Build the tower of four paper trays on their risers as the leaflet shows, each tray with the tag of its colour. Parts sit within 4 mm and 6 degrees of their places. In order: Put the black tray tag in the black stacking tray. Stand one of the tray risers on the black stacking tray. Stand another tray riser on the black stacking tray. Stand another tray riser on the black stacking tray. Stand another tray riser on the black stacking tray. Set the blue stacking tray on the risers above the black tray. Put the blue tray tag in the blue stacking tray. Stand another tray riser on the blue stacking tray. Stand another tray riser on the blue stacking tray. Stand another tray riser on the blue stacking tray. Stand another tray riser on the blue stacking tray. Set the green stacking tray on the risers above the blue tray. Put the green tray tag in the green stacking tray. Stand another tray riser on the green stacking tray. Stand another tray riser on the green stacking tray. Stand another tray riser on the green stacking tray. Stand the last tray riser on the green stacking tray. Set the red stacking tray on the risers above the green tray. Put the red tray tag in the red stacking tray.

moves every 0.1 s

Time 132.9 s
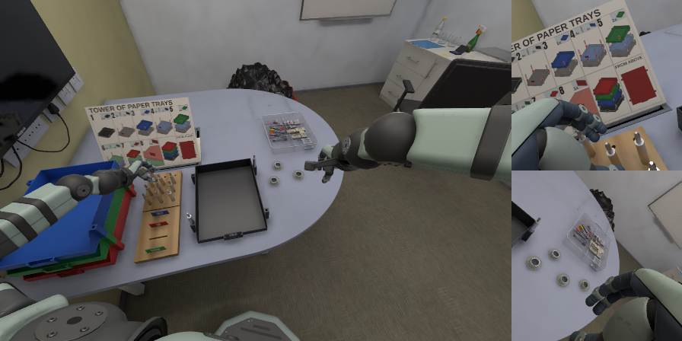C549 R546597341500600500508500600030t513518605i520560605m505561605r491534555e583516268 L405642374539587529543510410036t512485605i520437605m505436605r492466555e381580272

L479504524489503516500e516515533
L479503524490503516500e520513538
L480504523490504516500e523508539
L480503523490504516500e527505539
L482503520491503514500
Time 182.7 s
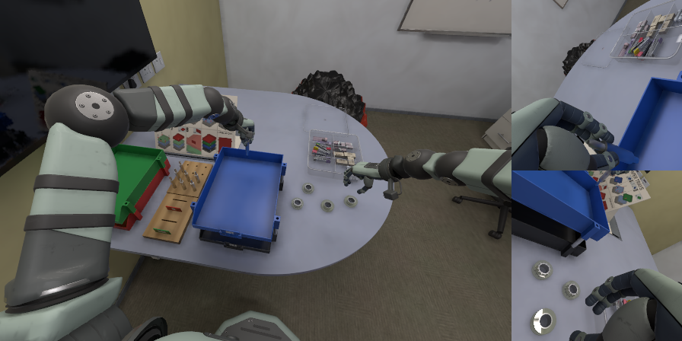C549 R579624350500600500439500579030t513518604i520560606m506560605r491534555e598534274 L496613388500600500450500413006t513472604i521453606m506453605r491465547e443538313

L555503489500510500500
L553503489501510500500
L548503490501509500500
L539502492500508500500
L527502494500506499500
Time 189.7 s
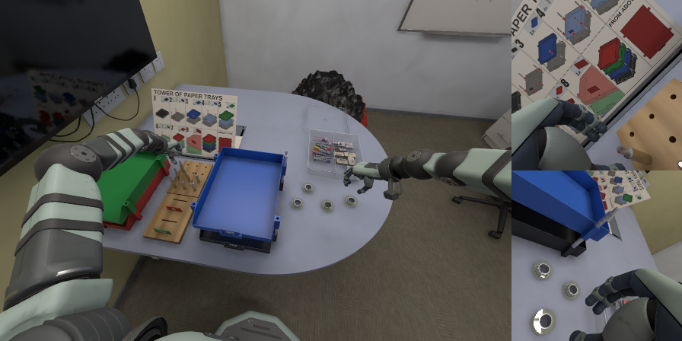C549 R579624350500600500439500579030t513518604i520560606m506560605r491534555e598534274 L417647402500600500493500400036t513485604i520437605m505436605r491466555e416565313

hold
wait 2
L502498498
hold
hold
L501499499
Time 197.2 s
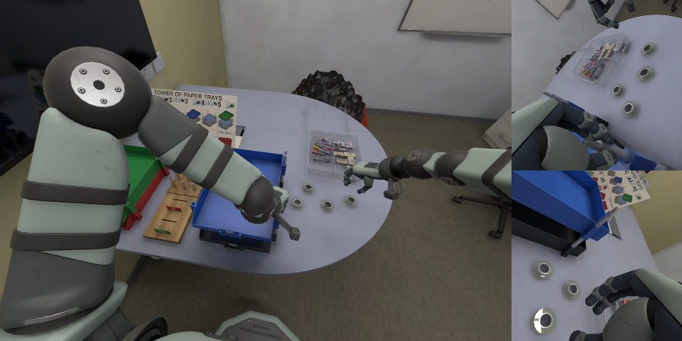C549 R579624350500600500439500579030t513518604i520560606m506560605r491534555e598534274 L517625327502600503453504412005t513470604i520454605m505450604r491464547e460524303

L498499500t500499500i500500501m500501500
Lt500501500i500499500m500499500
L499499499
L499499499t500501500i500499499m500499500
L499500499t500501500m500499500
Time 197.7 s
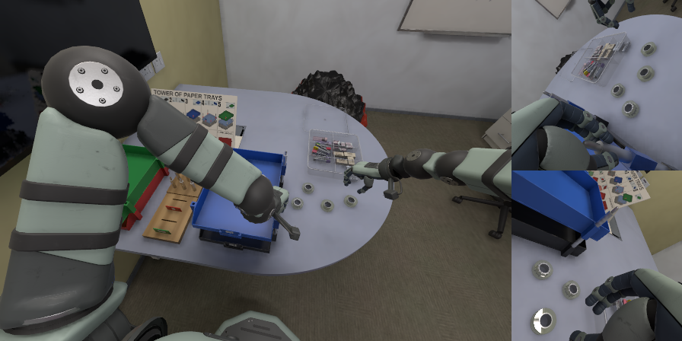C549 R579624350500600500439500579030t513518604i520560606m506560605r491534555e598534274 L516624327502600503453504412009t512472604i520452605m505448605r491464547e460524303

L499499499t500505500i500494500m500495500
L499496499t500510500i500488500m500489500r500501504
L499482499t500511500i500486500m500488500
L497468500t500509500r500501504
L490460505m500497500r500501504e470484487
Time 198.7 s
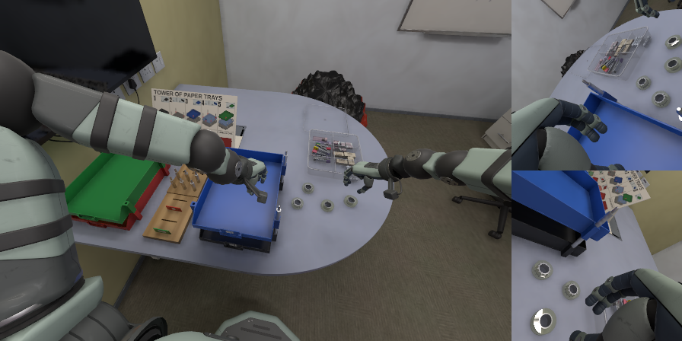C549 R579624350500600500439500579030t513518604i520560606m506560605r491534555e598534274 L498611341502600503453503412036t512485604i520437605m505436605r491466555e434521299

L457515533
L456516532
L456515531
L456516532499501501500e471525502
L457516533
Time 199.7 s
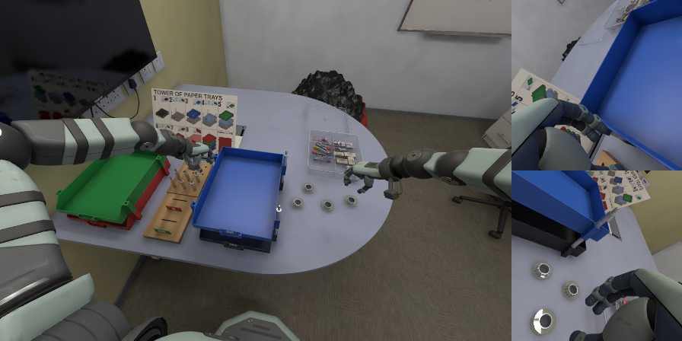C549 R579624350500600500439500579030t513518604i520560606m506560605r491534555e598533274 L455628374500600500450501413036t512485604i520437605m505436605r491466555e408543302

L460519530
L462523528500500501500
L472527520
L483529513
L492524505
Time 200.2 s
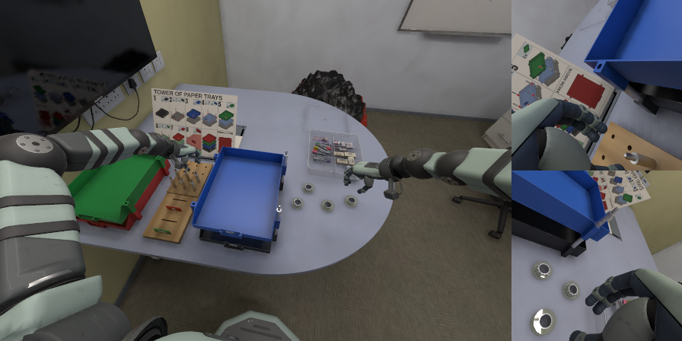C549 R579624350500600500439500579030t513518604i520560606m506560605r491534555e598533274 L438643387499600500450499414036t512485604i520437605m505436605r491466555e410554307

L498516501
L501507499
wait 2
L500499499
hold
L500504499t500496500i500503500m500503500
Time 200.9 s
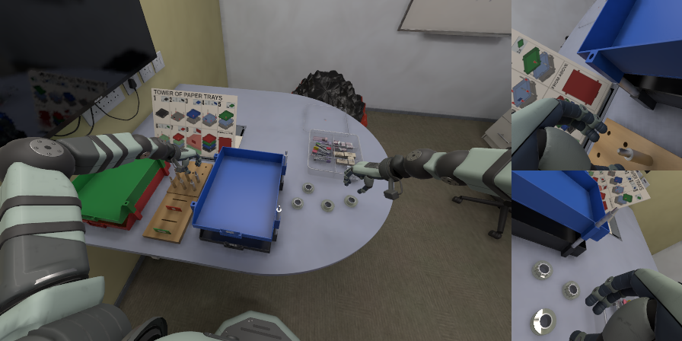C549 R579624350500600500439500579030t513518604i520560606m506560605r491534555e598533274 L437646387499600500450500413036t512485604i520437605m505436605r491466555e410557309

L501513498t500495500i500504500m500504500
L501519498500500499500i500504500m500504500
L501519498t500496500i500504500m500504500
L500516499t500496500i500504500m500504500
L500513499i500504500m500504500
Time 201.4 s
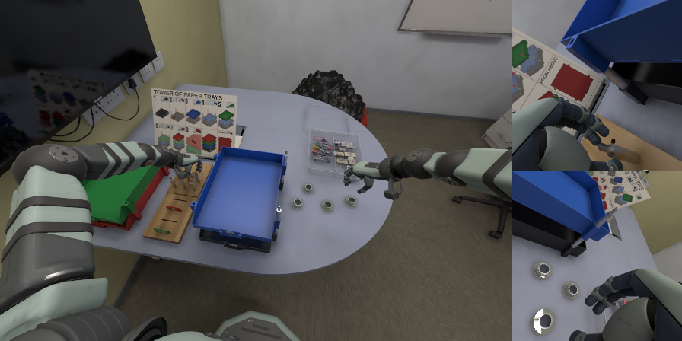C549 R579624350500600500439500579030t513518604i520560606m506560605r491534555e598533274 L438655387500600500450500414024t512479604i520443605m505442605r491466555e412563311

L500509499t500496500i500504500m500504500
L500504499t500496500i500504500m500504500
Lt500496500i500504500m500504500
L500500498t500496500i500504500m500504500
Lt500496500i500505500m500504500
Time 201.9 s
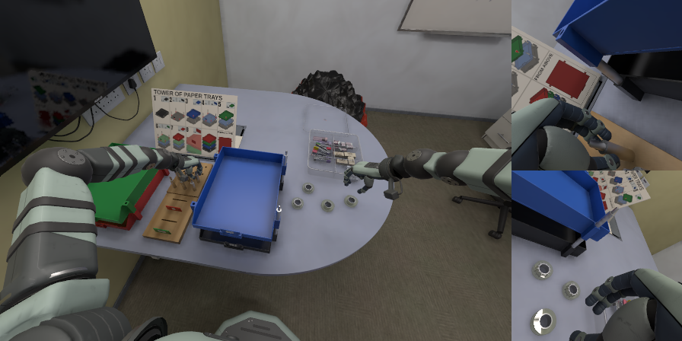C549 R579624350500600500439500579030t513518604i520560606m506560605r491534555e598533274 L438657387500600500450500413013t513474604i520449605m505448605r491466555e412565311

L500501499t500496500m500504500
L500491499i499502500m500502500e498499499
L501475499t501496498i499501499r500500499
L502458499t501492497i499503498m500502498r500500497
L504448499t501491497i499504498m500503498
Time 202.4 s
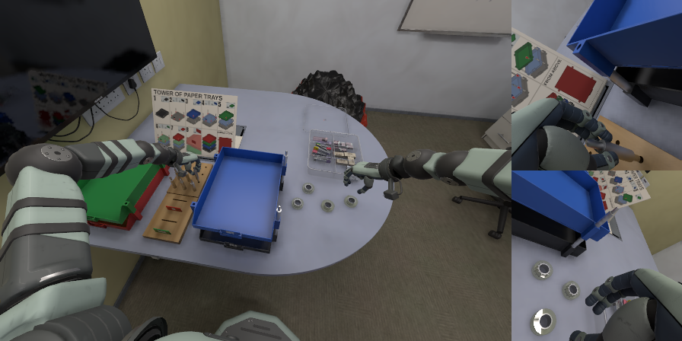C549 R579624350500600500439500579030t513518604i520560606m506560605r491534555e598533274 L438649387500600500450500413008t513471604i520450605m505451605r491466554e410560309

L510445501500497500500i499505498m500504498
L519447505500494500500r500500498
L528452509500492500500r500500498
L534456511499490500500i499505499r500500498
L535462511499489500500
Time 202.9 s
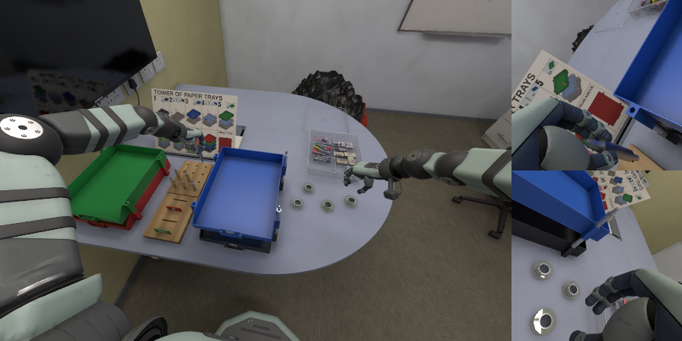C549 R579624350500600500439500579030t513518604i520560606m506560605r491534555e598534274 L447625391501600500458501409007t513470604i520451605m506451604r491466551e416545308

L533469510500490500500r500500498
L525482507500492500500
L516496505500495500500
L507504502r500499498e508508507
L502503500
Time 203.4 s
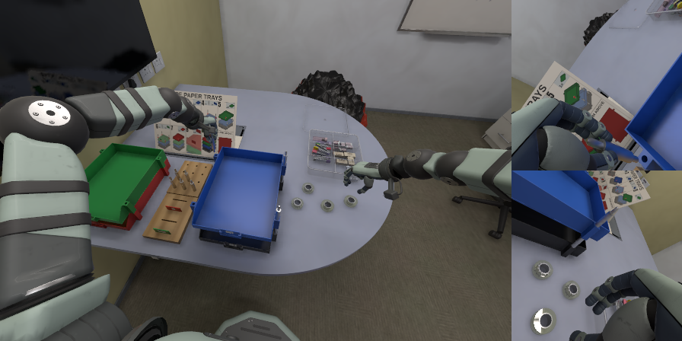C549 R579624350500600500439500579030t513518604i520560606m506560605r491534555e598533274 L460615395500600500472500404007t513470604i520451605m506451604r491466549e426541311

hold
L500499498501500500500
Lm499503499r500499499
hold
L500501499501500499500
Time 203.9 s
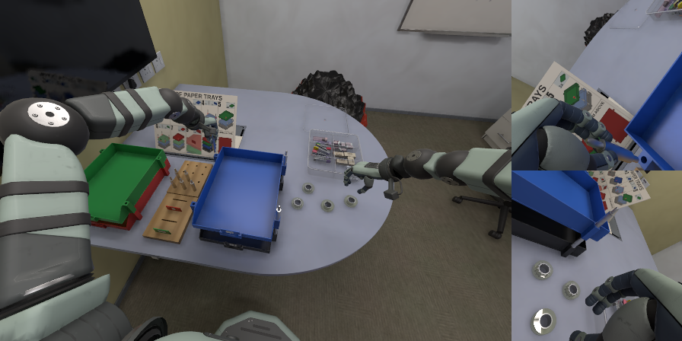C549 R579624350500600500439500579030t513518604i520560606m506560605r491534555e598533274 L460616395500600500472500404007t513470604i520451605m505451604r491464547e426542311

L500505497503500498500
L500507496504500498500
L500505497
L500504498
L500505499
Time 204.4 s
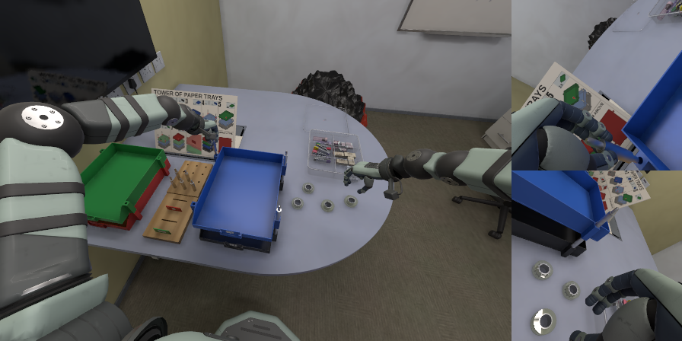C549 R579624350500600500439500579030t513518604i520560606m506560605r491534555e598533274 L461618395502600504472505404006t513470604i520451605m505452604r491464547e423543310

L500509499
L500513499
L500513498
L500508499
L499503499
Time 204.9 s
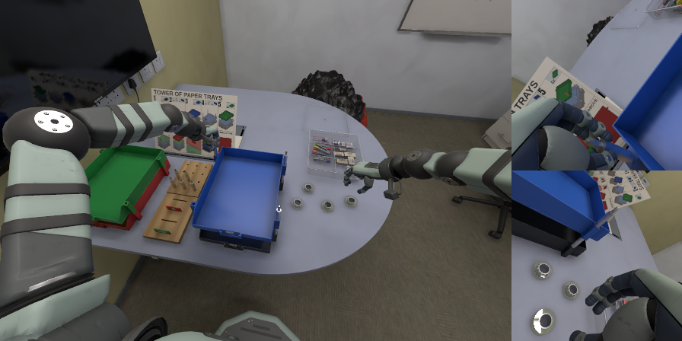C549 R579624350500600500439500579030t513518604i520560606m506560605r491534555e598533274 L461624395502600504472505404006t513470604i520451605m505452604r491464547e423546312

hold
hold
hold
Lt500493498i499506498m501502499
L501499498
hold
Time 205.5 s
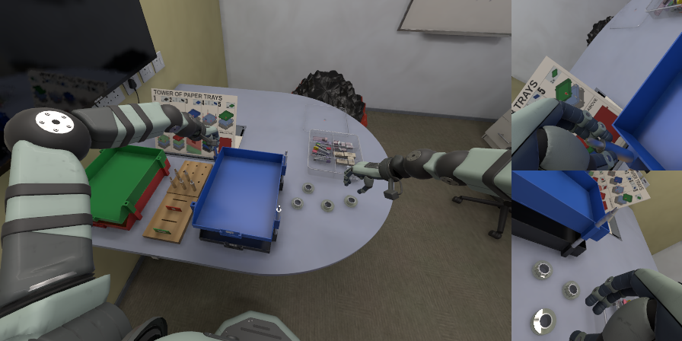C549 R579624350500600500439500579030t513518604i520560606m506560605r491534555e598533274 L461624395502600504472505404006t512470604i520451605m505451604r491464547e423546312

hold
hold
hold
Lt501495499i499503499m500501500
L500498499t500499500i500501500
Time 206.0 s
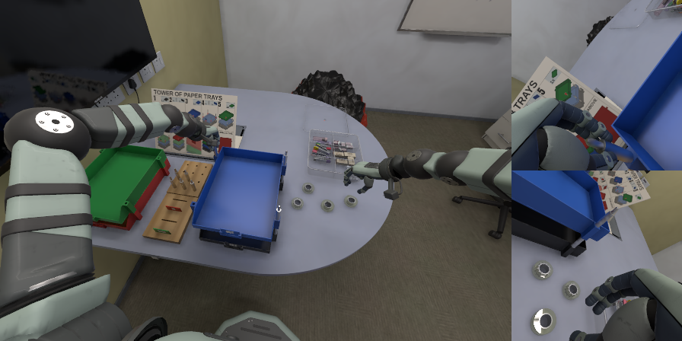C549 R579624350500600500439500579030t513518604i520560606m506560605r491534555e598533274 L461624395502600504472505404007t512471604i520451605m506451604r491464547e423546312

Lt500501500i500499500m500499500
L500498499
Lt500501500i500499500m500499500
Li500499500m500498500
Lt500504500i500496500m500496500
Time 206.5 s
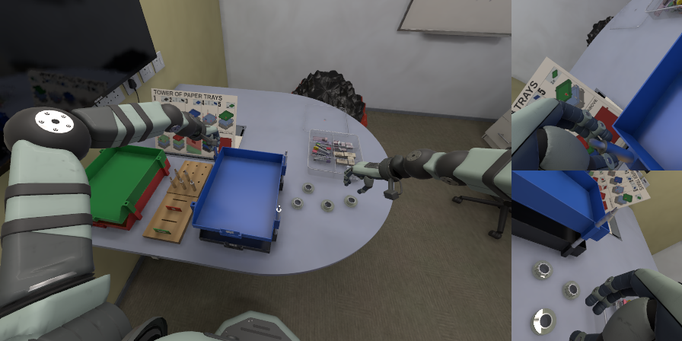C549 R579624350500600500439500579030t513518604i520560606m506560605r491534555e598533274 L461624395502600504472505404011t511473604i520449605m506449605r491464547e423546312

L499496498t501507500i500492500m500492500r500501503
L499482498t501511500i500489500m500490500r500502505
L498468498t501509500i500490500m500491500r500502507
L493465497500498500500
L485475496500497500500m500497501r500500504
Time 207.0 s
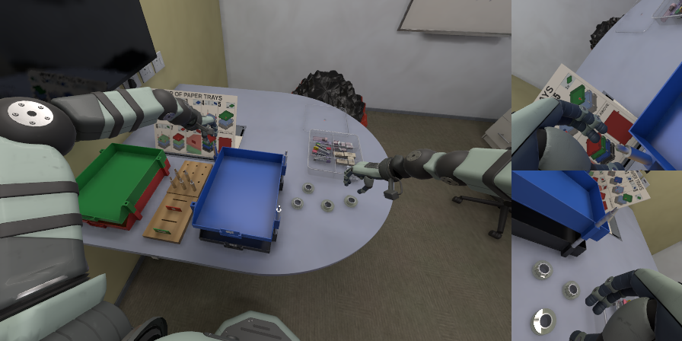C549 R579624350500600500439500579030t513518604i520560606m506560605r491534555e598533274 L459612394502600504473505404034t512484604i520437605m506438605r491466554e422540309

L475501495499496500500t500502500
L467527494498494501500
L463541494498493501500
L463544494499493501500
L464544493499494500500
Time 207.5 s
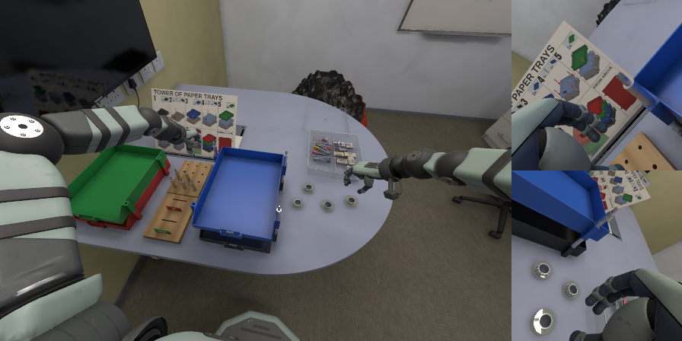C549 R579624350500600500439500579030t513518604i520560606m506560605r491534555e598533274 L441628391501600502484502401036t512485604i520436605m506437606r491466555e415545307

L465543492499494500500e485527502
L468538493499494501500
L473531495499495501500
L482522496500497500500
L489514497500498500500
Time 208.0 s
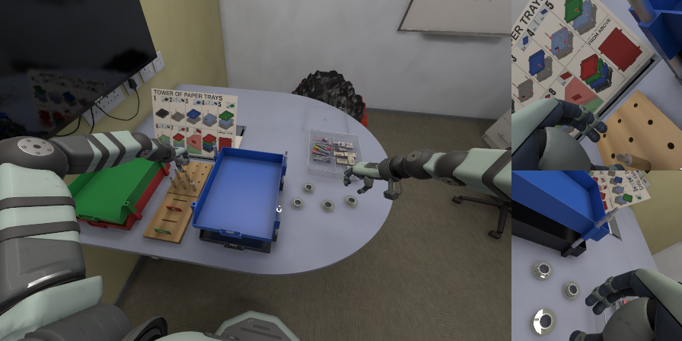C549 R579624350500600500439500579030t513518604i520560606m506560605r491534555e598534274 L428646389500600500492500400036t512485604i520436605m506437606r491466555e409556307

L495506498
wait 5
L501499499
hold
hold
hold
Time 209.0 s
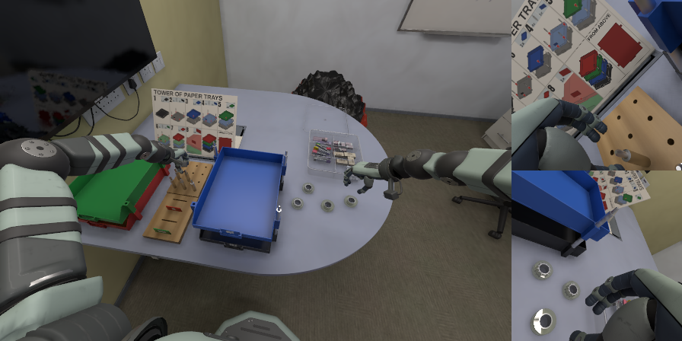C549 R579624350500600500439500579030t513518604i520560606m506560605r491534555e598534274 L427647389500600500493500400036t512485604i520436605m506437606r491466555e409557308

L500508498t500496500i500504500m500504500
L500516498t500495500i500505500m500506500
L500519499i500505500m500506500
L500516500t500496500i500506500m500506500
L500514499t500496500i500506500m500506500
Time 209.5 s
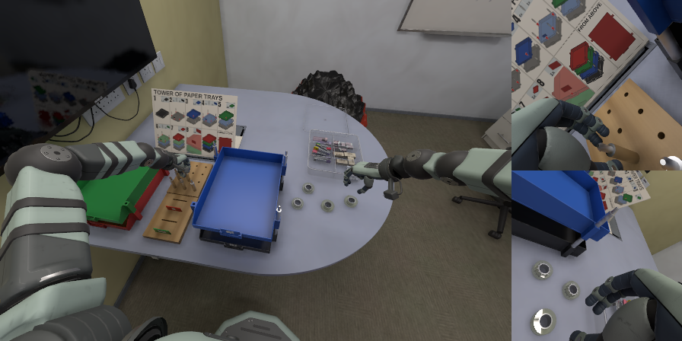C549 R579624350500600500439500579030t513518604i520560606m506560605r491534555e598534274 L427655389500600500493500400023t512480604i520443605m506444606r491466555e410562310

L500510499t500496500i500506500m500506500
L500506498t500496500i500506500m500506500
L500502499t500496500i500506500m500506499
L500501499t500496500i499505500
Lt500496500
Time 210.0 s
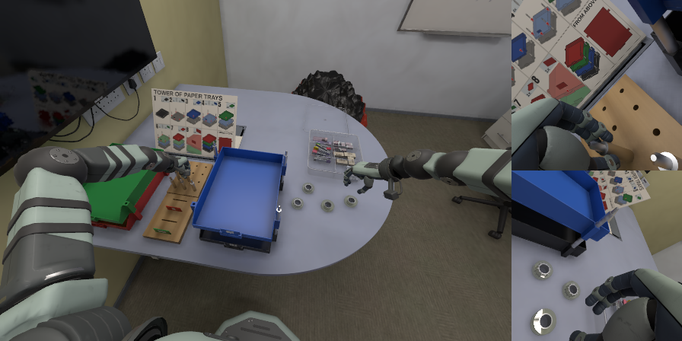C549 R579624350500600500439500579030t513518604i520560606m506560605r491534555e598533274 L427658389500600500492500400010t512475604i520451606m506452605r491466555e411564310

L500500499t500495500
L500498498t501497499i500503499m499502499
L500484498t501492497i499506498m499504498r500500498
L501468497t502487495i499508497m499507497
L505455490500501500500r500500497
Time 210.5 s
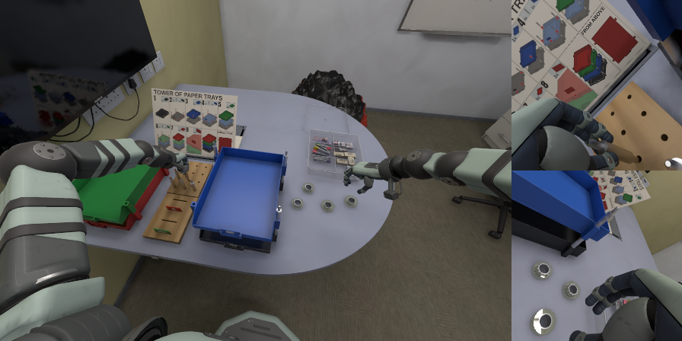C549 R579624350500600500439500579030t513518604i520560606m506560605r491534555e598533274 L427652389500600500493500400006t513472604i520452606m505454604r491466554e410560309

L509451480t501487496i498508497e485471481
L513456470500502500500r500500498
L517464462500503500500i498508497r500500498
L520469457t500488496r500500498
L521472455499502500500
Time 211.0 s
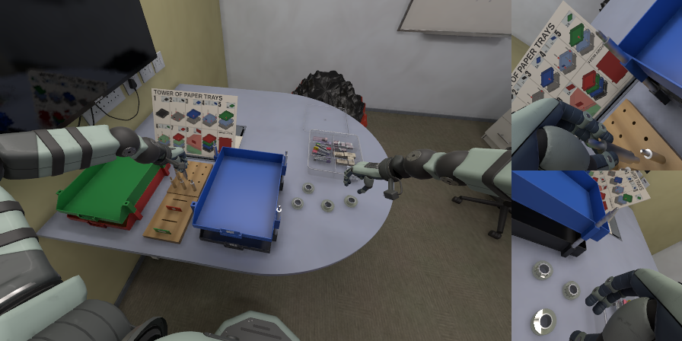C549 R579624350500600500439500579030t513518604i520560606m506560605r491534555e598534274 L435629371500600500489501401005t513472604i520452605m505454604r491466550e400546296

L521473454499503500500r500499498
L521474454500503500500
L521476454500503500500
L521478455499503500500r500499498
L519483459499503500500
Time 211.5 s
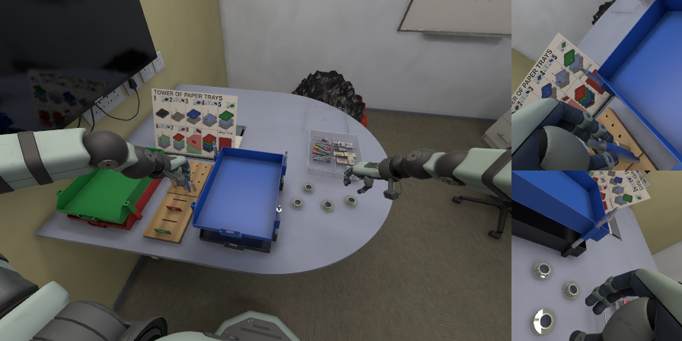C549 R579624350500600500439500579030t513518604i520560606m506560605r491534555e598534274 L445617350500600500484501401005t513472604i520452605m505454604r491465548e394539283

L516490465
L511498476500501500500t500491497m500504498r500499499
L506504487t500493498i499507498m500503499
L503504494499501500500
hold
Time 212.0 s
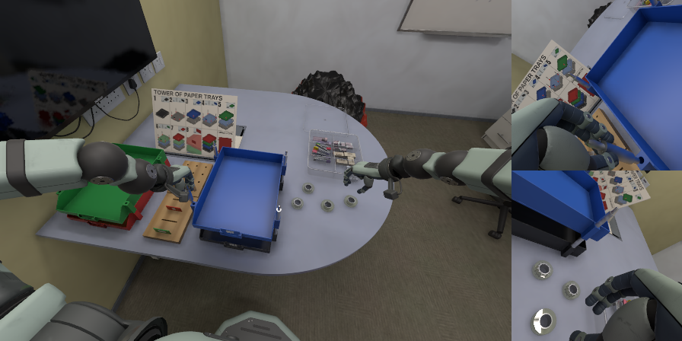C549 R579624350500600500439500579030t513518604i520560606m506560605r491534555e598534274 L450616339500600500482500402006t512472604i521453606m505454605r491463547e394536281

Li498506498
hold
L500499499501500500500
L499500500503500499500t500491497
L499502499504500499500t500490497
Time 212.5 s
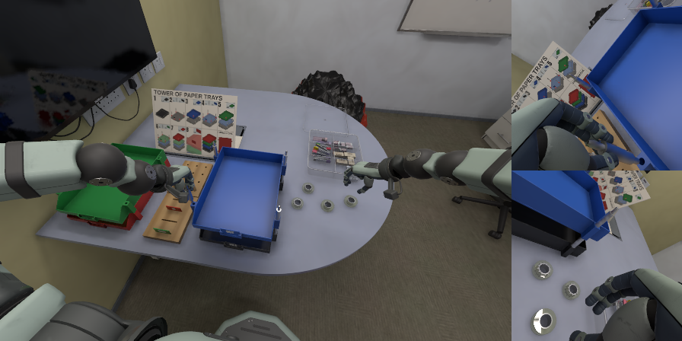C549 R579624350500600500439500579030t513518604i520560606m506560605r491534555e598534274 L450617339501600502482502402006t512472604i520453606m505454605r491463547e393537281

L499503499503500499500i499507497
L500504499
L500506499e500506505
L500507499
L500511499
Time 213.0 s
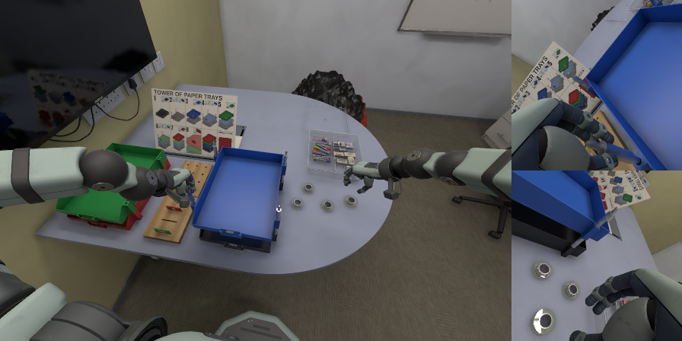C549 R579624350500600500439500579030t513518604i520560606m506560605r491534555e598534274 L450620339501600504482504402006t512472604i521454605m505454605r491463547e392540281

L499513499
L499510499
L500505499
L501502499
hold
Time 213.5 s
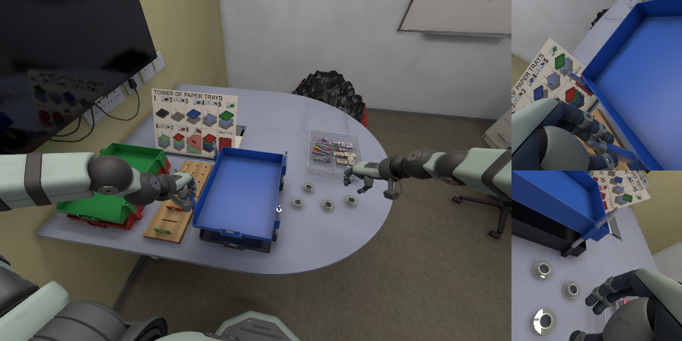C549 R579624350500600500439500579030t513518604i520560606m506560605r491534555e598534274 L450624339501600504482504402006t512472604i521454605m505454605r491463547e392542283

L500499498
hold
R500499500 Lt501493498i498505498
R499499505502500498500 L500499499t500498499i499502499m500501499
R498498511504499496500 L500498499t500501500i500499500m500499500
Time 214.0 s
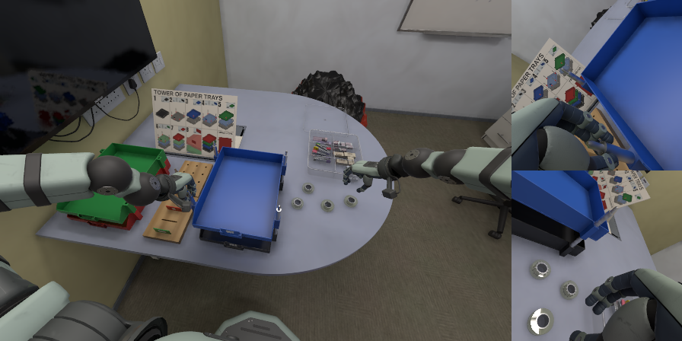C549 R579624352502600501439500579030t513518604i520560606m506560605r491534555e597534275 L450624339501600504482504402007t512473604i520453605m505454605r491463547e392542283

R497498515505498494500
R496498516505498494500 L500498499i500499500m500499500
R496498518506499493500 L500499499t500501500i500499500m500499500
R496497520507499493500 Lt500503500i500497500m500496500
R496496521507498493500 Lt500508500i500491500m500490500r500501502
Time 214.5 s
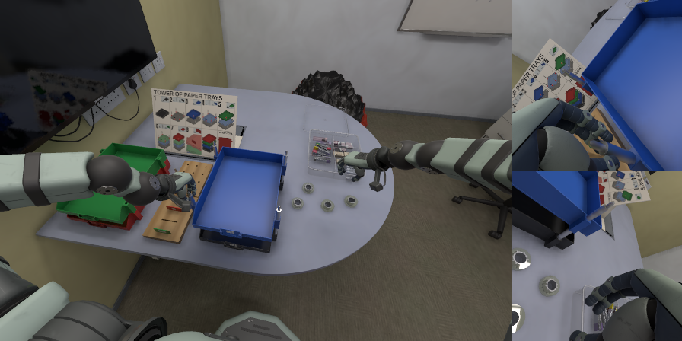C549 R577623362513598512436499577030t513518604i520560606m506560605r491534555e592534280 L450624339501600504482504402012t511476604i521450605m505451605r491463547e392542283

R496497521507498492500 L500496499t501510500i500488500m500488500r500502505
R496498520507498492500 L501483499t501507500i500491500r500502506
R496497520507498492500 L502469500501501501500t501502500r500502506
R497497521507498492500 L509466506502504504500r500501504
R497497521507498493500 L517472515503507507500
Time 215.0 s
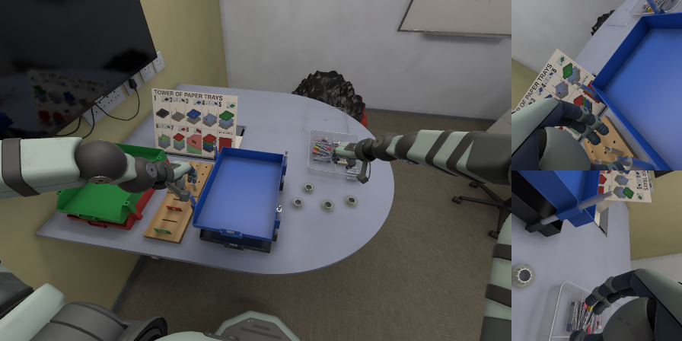C549 R576621375527593525433499574030t513518604i520560606m506560605r491534555e584536286 L453612342498600506478505403030t512483604i521440605m505440605r491466554e395536281

R497498521507499493500 L525487524504510509500i499500500
R497499521507499493500 L530502529504513511500r500500501
R497498521507498492500 L531510531505514511500
R496498520506498492500 L531511530506514511500m501500500e538500534
R496497518506498493500 L530510529506514511500e538504531
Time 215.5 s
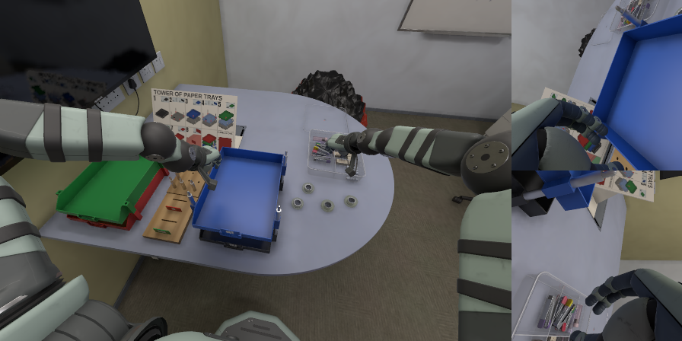C549 R573621386538585536431500572030t513518604i520560606m506560605r491534555e576540291 L467614357481597516454506411030t512482604i520440605m505440605r491466555e414529295

R497497516506499494500 L530510529505514511500e539505528
R498498514506499495500 L530510530505514511500e539507525
R498499512505499495500 L530510529506513511500e539510523
R498499510503499496500 L526508525505512510500e533511518
R498498507502499497500 L520506520504510508500
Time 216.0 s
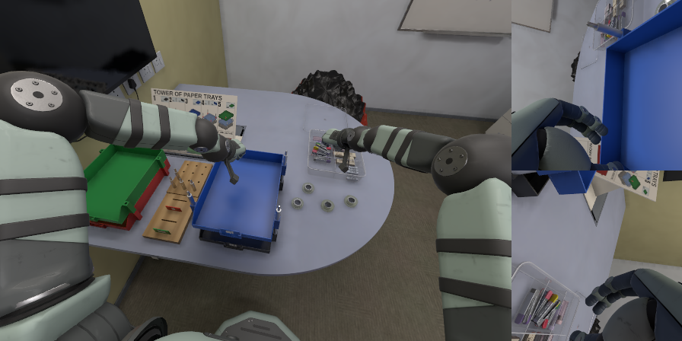C549 R572620394544579543430500571030t513518604i520560606m506560605r491534555e572544294 L481619373468590530434501425030t512482604i520440605m506440605r491466555e433532307

R498498505502499498500 L514504514503507505500
R499498503502500498500 L509503508502504503500
R499499501502500499500 L504501503501502502500
hold
hold
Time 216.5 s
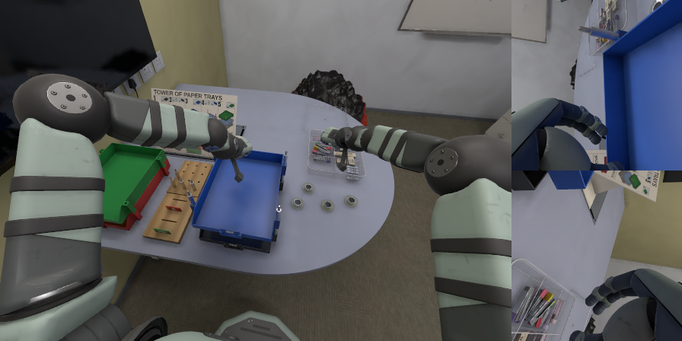C549 R572619395545576546429500571030t513518604i520560606m506560605r491534555e571545295 L485621377466587534429500429030t512482604i520440605m506440605r491466555e439533310

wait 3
L499500499
hold
hold
R500499499
hold
B500500501
B501505507
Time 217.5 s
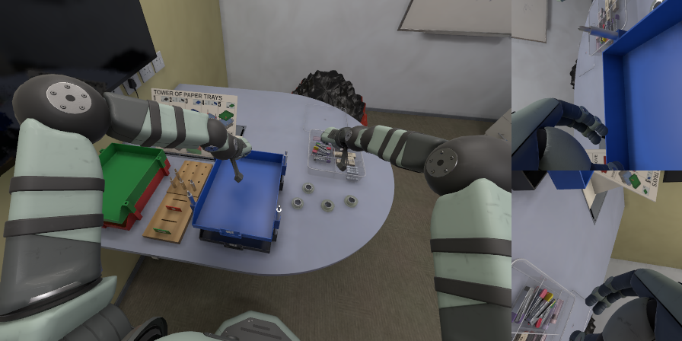C549 R572619396545576546429500571030t513518604i520560606m506560605r491534555e571546295 L484621377466588534429500429030t512482604i520440605m506440605r491466555e439534310

B503514519
B505524532
B506533545
B507541557
R497498499500500499500 B507548566
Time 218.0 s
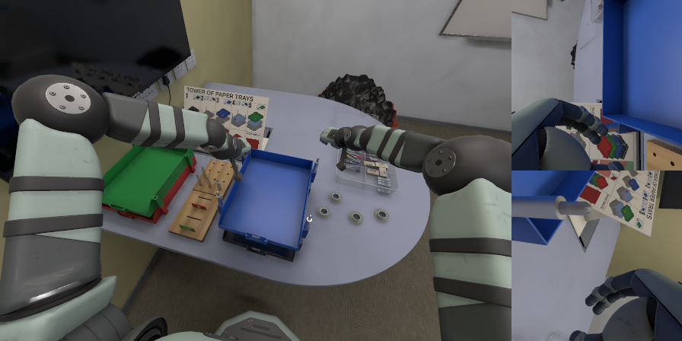C549 R571620396545577546429499571030t513518604i520560606m506560605r491534555e569546296 L483621377465588534430500429030t512482604i520440605m506440605r491466555e437534310

L498498498 B508553571
R500498497 B508555575
B508556577
B508555575
B508552571
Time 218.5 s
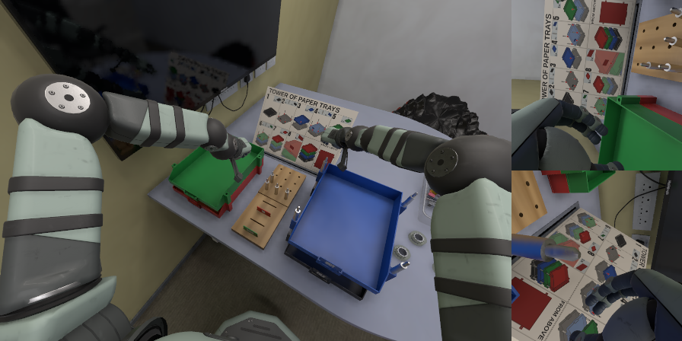C549 R572619395546576546429500571030t513518604i520560606m506560605r491534555e571545295 L484621377466588534429500429030t512482604i520440605m506440605r491466555e439533309

B507547565
B506540556
B505532545
B504523532
B503514519
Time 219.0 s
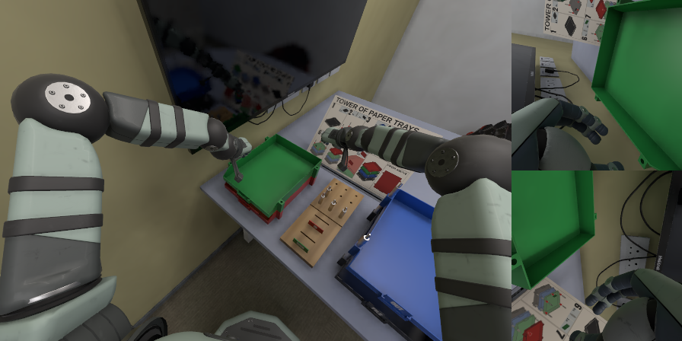C549 R573619395546576546429500571030t513518604i520560606m506560605r491534555e572545295 L485621377466588534429500429030t512482604i520440605m506440605r491466555e441533309

hold
hold
hold
hold
hold
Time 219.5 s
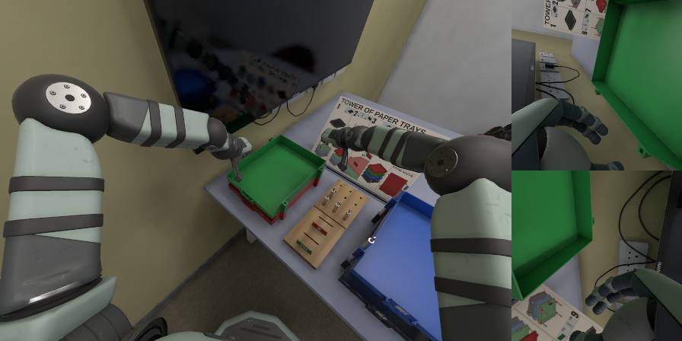C549 R572619396546576546429500571030t513518604i520560606m506560605r491534555e570545296 L484620377465587534429500429030t512482604i520440605m506440605r491466555e438534310

R497499499
hold
hold
hold
R500512499 L496514499
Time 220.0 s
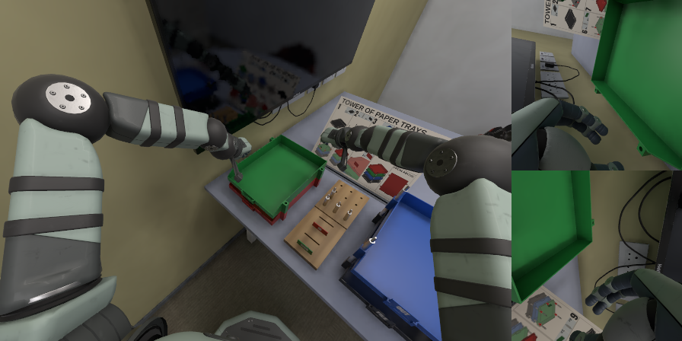C549 R572619396546576546429500571030t513518604i520560606m506560605r491534555e570545296 L484621377466588534430500429030t512482604i520440605m506440605r491466555e439534310

R499525499 L491529501
R498533500 L487542502
R499531501 L486545502
R499528499 L487541501
R500523498 L490533500
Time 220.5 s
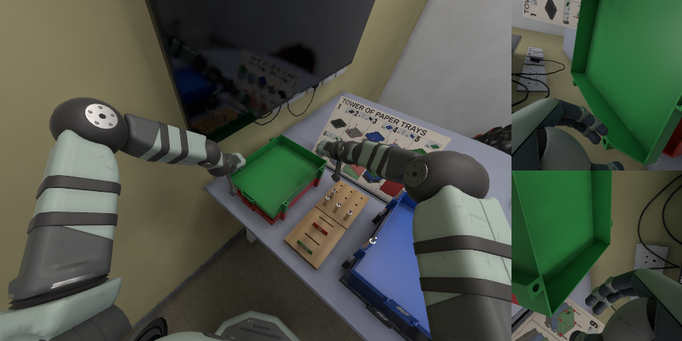C549 R572633396546576546429500571030t513518604i520560606m506560605r491534555e570556299 L479639378466588534430500429030t512482604i520440605m506440605r491466555e438545315

R500518498 L493523499
R500513498 L495515500e498515505
R500506498 L498507500
R500501499
hold
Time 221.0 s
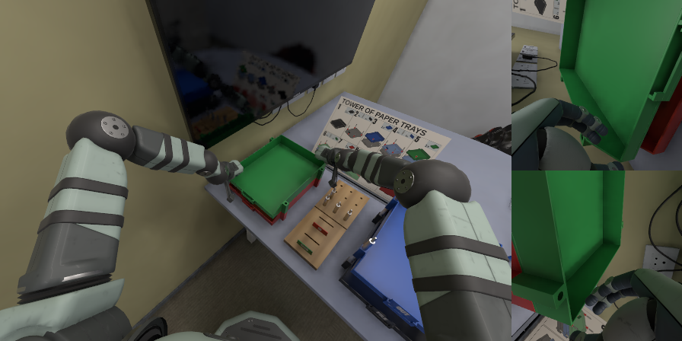C549 R572641396546576546429500571030t513518604i520560606m506560605r491534555e570561300 L476648378466588534429500429030t512482604i520440605m506440605r491466555e437551317

hold
hold
hold
R500506499t500502501i500496500m500497501 L501506499t500497500i500504500m500503500
R501512499499501500500t500504501i500494500m500495501 L502512499t500496500i500505500m500504500
R501515499t500504500i500494500m500495500 L501514499t500496500i500505500m500504500
